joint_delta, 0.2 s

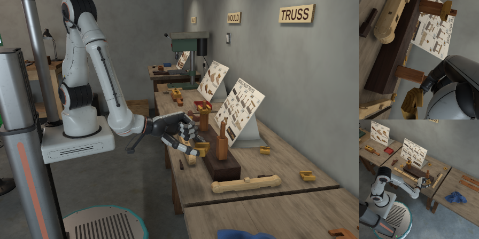R joints 70 19 135 -50 -73 -27, 440 -423 159, 60 -68 -42, 76 64 6, 31, tips 21 31 176, 22 102 178, 9 64 89, -14 61 80, -31 59 72. Torso joints 505. Base. Camera 42 -1164 592, 37 86 -36, 91 -41 -2

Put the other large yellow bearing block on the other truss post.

R436453558665520403485t501518497i502482496m500499501r500500500l501500500
